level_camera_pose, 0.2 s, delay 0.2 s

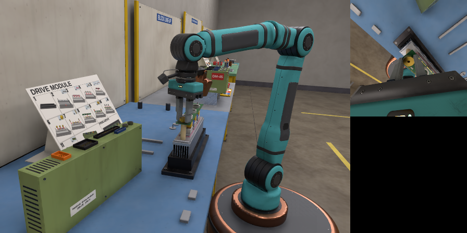R 38 242 809, 0 100 0, -73 0 69, 27. Camera 433, 1 28 96, 100 -4 0
R510561452500600500427500569027

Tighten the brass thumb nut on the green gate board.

R510561452500600500415500553041
